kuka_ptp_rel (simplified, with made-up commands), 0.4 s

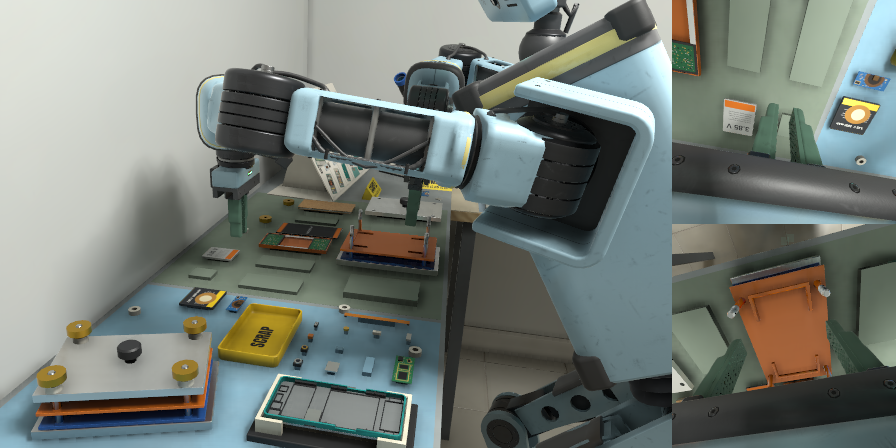R joints 133 28 -99 132 -88 81 -93, 347 -76 868, 5 1 -100, -30 95 0, 87. L joints 131 27 -106 80 -79 80 -112, 595 159 854, 0 0 -100, -29 96 0, 14. Torso joints 337. Base. Camera -13 914 1221, 44 -83 -35, -87 -48 3

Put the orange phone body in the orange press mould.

R: PTP_REL {A1 -0.07, A2 -3.97, A3 0.24, A4 -17.58, A5 3.55, A6 1.20, A7 -14.44}
R: GRIP(81.6)
L: PTP_REL {A1 0.31, A2 0.16, A3 0.07, A4 0.38, A5 0.01, A6 0.10, A7 0.22}
SET_torso({t1 -2.5})
